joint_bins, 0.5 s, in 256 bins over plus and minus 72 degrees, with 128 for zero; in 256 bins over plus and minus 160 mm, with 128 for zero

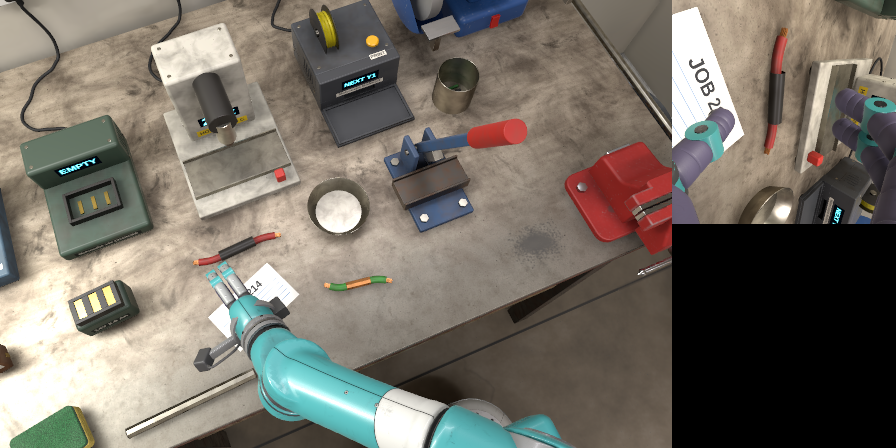R joints -43 20 97 -62 31 62, 509 305 91, 74 19 -64, 62 16 77, 56, tips 0 -36 122, 10 35 123, -10 35 123. Torso joints 528. Camera 260 242 880, 34 -14 -93, -38 -92 0

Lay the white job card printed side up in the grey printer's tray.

130 137 122 118 135 141 136 128 128 128 128 128 128 128 128 128 128
